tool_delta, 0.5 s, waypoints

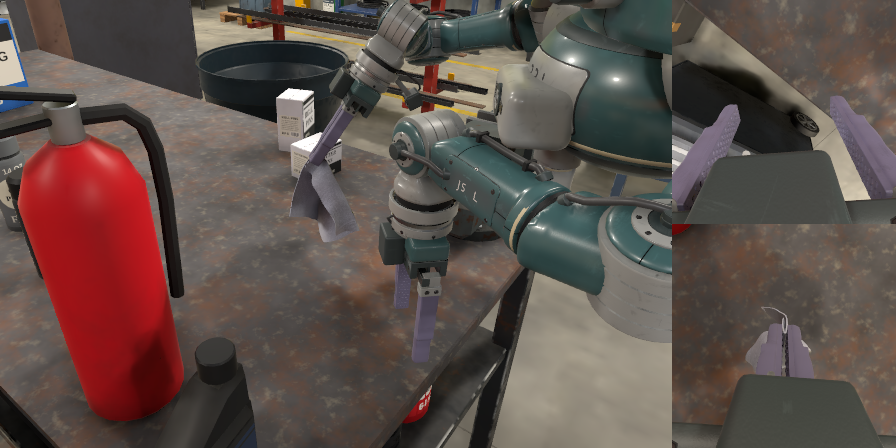R -27 349 770, -54 84 -7, -11 1 99, 3. L 90 429 471, 0 100 0, -13 0 99, 80. Camera 1440, 0 53 85, 100 -1 0

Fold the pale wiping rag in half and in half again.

R476535520519494513503 L500500500500500500500
